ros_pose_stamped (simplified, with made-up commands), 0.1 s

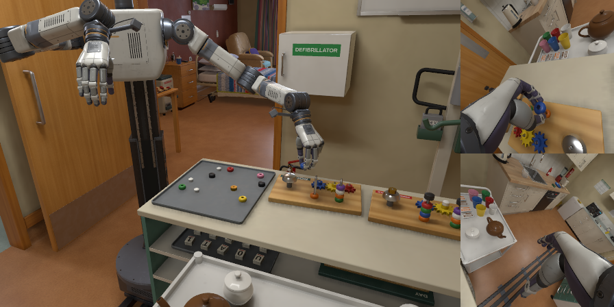R 624 21 447, 0 0 -100, 100 0 0, 96, tips 15 -12 123, 21 106 124, 4 106 125, -13 107 122, -28 104 102. L 512 619 152, 0 -1 -100, -97 -22 1, 22, tips 15 -27 124, 24 -64 126, 6 -65 126, -10 -42 56, -22 -41 51. Base. Camera 1531 250 640, -92 10 -39, 11 99 -2
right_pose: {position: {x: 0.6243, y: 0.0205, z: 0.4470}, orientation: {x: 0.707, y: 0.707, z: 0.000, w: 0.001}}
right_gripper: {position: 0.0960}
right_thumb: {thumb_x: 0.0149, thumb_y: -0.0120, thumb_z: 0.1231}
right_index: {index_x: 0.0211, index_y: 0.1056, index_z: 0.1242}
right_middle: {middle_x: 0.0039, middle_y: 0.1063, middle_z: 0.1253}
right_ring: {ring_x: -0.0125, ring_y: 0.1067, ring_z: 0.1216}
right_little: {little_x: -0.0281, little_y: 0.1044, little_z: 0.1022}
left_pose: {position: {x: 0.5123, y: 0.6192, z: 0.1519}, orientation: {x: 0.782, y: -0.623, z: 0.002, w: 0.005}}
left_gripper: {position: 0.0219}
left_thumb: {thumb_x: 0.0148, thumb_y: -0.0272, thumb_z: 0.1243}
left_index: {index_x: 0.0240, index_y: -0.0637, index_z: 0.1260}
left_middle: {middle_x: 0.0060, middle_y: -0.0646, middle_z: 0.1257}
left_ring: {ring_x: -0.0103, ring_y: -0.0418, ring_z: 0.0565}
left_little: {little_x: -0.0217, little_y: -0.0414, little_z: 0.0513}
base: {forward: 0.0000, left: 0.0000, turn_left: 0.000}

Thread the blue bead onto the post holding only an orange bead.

right_pose: {position: {x: 0.6245, y: 0.0206, z: 0.4468}, orientation: {x: 0.707, y: 0.707, z: 0.000, w: 0.000}}
left_pose: {position: {x: 0.5236, y: 0.6547, z: 0.1447}, orientation: {x: 0.804, y: -0.595, z: 0.003, w: 0.000}}
left_gripper: {position: 0.0067}
left_thumb: {thumb_x: 0.0158, thumb_y: -0.0387, thumb_z: 0.1218}
left_index: {index_x: 0.0230, index_y: -0.0572, index_z: 0.1245}
left_middle: {middle_x: 0.0060, middle_y: -0.0591, middle_z: 0.1232}
left_ring: {ring_x: -0.0103, ring_y: -0.0428, ring_z: 0.0555}
left_little: {little_x: -0.0212, little_y: -0.0410, little_z: 0.0514}
